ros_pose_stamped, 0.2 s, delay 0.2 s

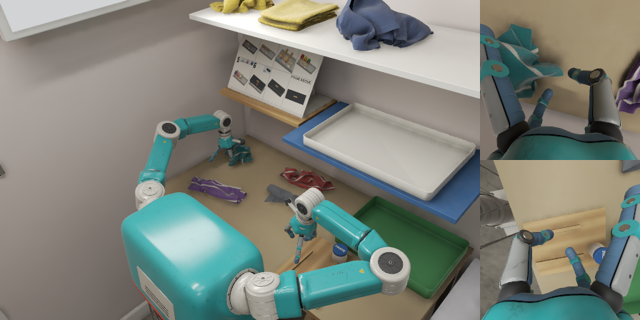R 369 -127 140, 9 26 -96, 58 -80 -16, 30, tips 0 -22 123, 96 0 108, 0 22 124, -96 0 109. L 588 490 61, 8 0 -100, -45 -89 -4, 38, tips 0 25 123, 97 0 108, 0 -26 123, -94 0 110. Base. Camera -340 -722 1153, 51 62 -59, 73 -68 -8
right_pose: {position: {x: 0.3685, y: -0.1274, z: 0.1399}, orientation: {x: -0.945, y: -0.295, z: -0.082, w: 0.113}}
right_gripper: {position: 0.0304}
right_thumb: {thumb_x: 0.0000, thumb_y: -0.0221, thumb_z: 0.1235}
right_index: {index_x: 0.0960, index_y: 0.0000, index_z: 0.1084}
right_middle: {middle_x: 0.0000, middle_y: 0.0217, middle_z: 0.1236}
right_ring: {ring_x: -0.0959, ring_y: 0.0000, ring_z: 0.1087}
left_pose: {position: {x: 0.5883, y: 0.4900, z: 0.0610}, orientation: {x: -0.973, y: 0.230, z: -0.037, w: 0.011}}
left_gripper: {position: 0.0378}
left_thumb: {thumb_x: 0.0000, thumb_y: 0.0255, thumb_z: 0.1235}
left_index: {index_x: 0.0966, index_y: 0.0000, index_z: 0.1080}
left_middle: {middle_x: 0.0000, middle_y: -0.0257, middle_z: 0.1230}
left_ring: {ring_x: -0.0945, ring_y: 0.0000, ring_z: 0.1101}
base: {forward: 0.0000, left: 0.0000, turn_left: 0.000}

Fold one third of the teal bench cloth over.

right_pose: {position: {x: 0.3686, y: -0.1275, z: 0.1400}, orientation: {x: -0.945, y: -0.295, z: -0.082, w: 0.113}}
right_gripper: {position: 0.0302}
right_thumb: {thumb_x: 0.0000, thumb_y: -0.0219, thumb_z: 0.1234}
right_index: {index_x: 0.0960, index_y: 0.0000, index_z: 0.1083}
right_middle: {middle_x: 0.0000, middle_y: 0.0221, middle_z: 0.1237}
right_ring: {ring_x: -0.0957, ring_y: 0.0000, ring_z: 0.1088}
left_pose: {position: {x: 0.5930, y: 0.4905, z: 0.0477}, orientation: {x: -0.993, y: 0.108, z: -0.035, w: 0.002}}
left_gripper: {position: 0.0375}
left_thumb: {thumb_x: 0.0000, thumb_y: 0.0254, thumb_z: 0.1235}
left_index: {index_x: 0.0958, index_y: 0.0000, index_z: 0.1080}
left_middle: {middle_x: 0.0000, middle_y: -0.0261, middle_z: 0.1231}
left_ring: {ring_x: -0.0967, ring_y: 0.0000, ring_z: 0.1080}
